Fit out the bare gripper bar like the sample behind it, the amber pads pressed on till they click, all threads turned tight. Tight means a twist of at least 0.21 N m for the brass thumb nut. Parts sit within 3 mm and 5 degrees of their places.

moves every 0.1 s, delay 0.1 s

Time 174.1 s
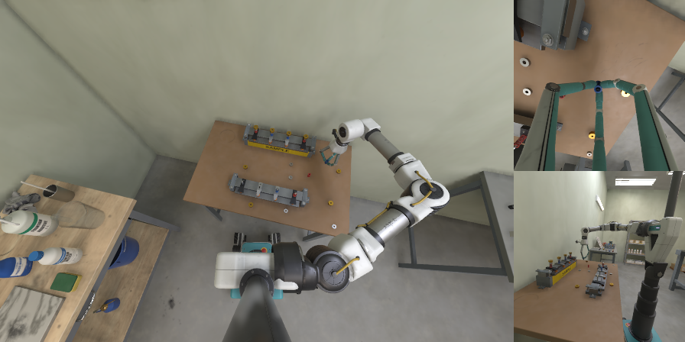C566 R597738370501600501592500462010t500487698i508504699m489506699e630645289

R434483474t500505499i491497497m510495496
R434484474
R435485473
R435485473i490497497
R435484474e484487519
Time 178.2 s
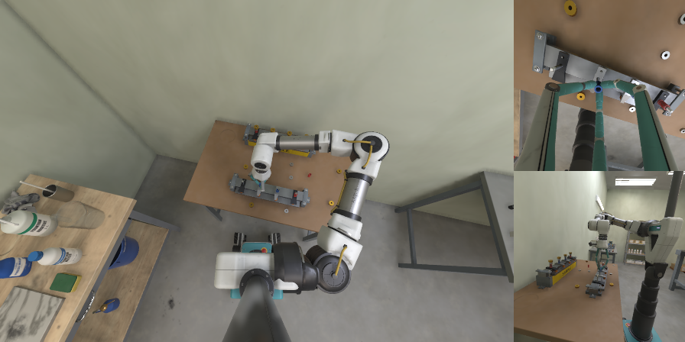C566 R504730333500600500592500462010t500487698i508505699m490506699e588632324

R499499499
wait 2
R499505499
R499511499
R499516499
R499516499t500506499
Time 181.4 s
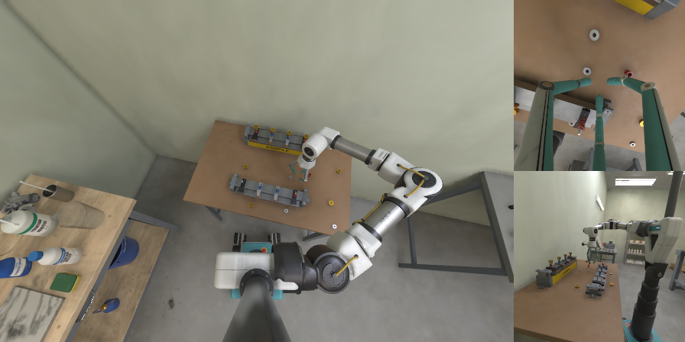C566 R560739350500600500592500462036t500476699i521512699m479512699e624640296

R543518512
R532516509
R519510506
hold
R502501500
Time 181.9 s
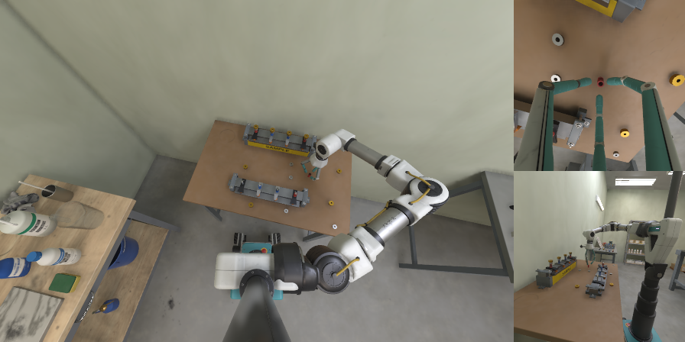C566 R575745355500600500592500462036t500476699i521512699m479512699e629644290

hold
hold
hold
R498508499t500504500i496498500m504498500
R498516498
R498517498t500504500i496498500
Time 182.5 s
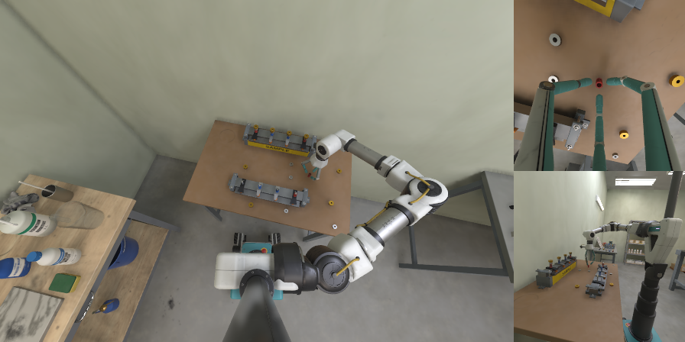C566 R575747355500600500592500462031t500478699i519511699m481511699e629644290

R498510499t500504500i496497500m503498500
R499504499t500504500i496497500m503498500
Rt500504500i496498500m503498500
Rt500504500i496498500m503498500
Rt500504500i496498500m503498500
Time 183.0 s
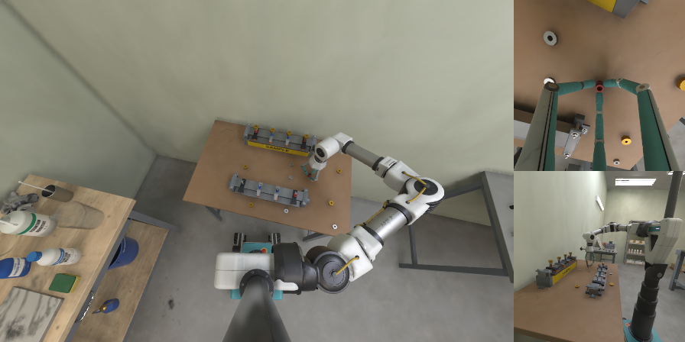C566 R575751355500600500592500462018t500484699i513507699m486508699e628646291

Rt500504500i496498500m503498500
R499497499t500504500i496497500m503498500
R497490499t500501500i499499500m501500500
R493483498t500504498i494496497m506497498
R481479496t500508497i489493495m511493496
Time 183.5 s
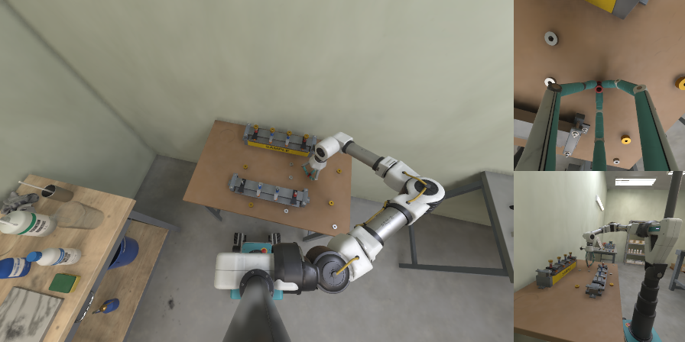C566 R575749355500600500592500462013t500487700i510506700m488507700e628646291

R467479493t500511496i486491494m514492494
R453478491e485488519
R444478489m512493495e480485524
R439478488t500509497i490493495m509494496
R438479488t500507497i492494496m507495497
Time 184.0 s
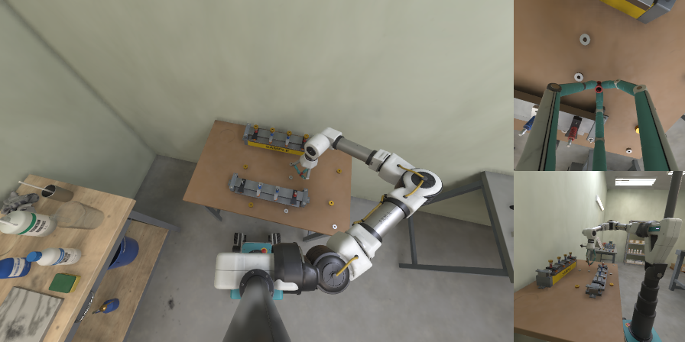C566 R559740352500600500592500462010t500488699i509506699m490507699e624641296

R438478488
R438479488t500507498i492494497m507494497
R438479488
R438480488e462485529
R437480488
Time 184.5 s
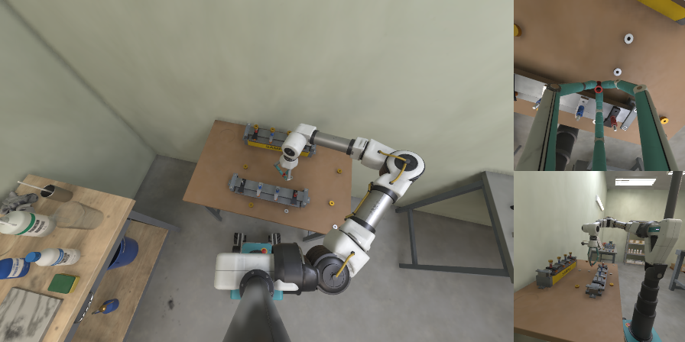C566 R533731347500600500592500462011t500488699i509506699m489506699e611635309

R437480488
R437481487
R438481488500500501500
R437481488
R437482487e449489519
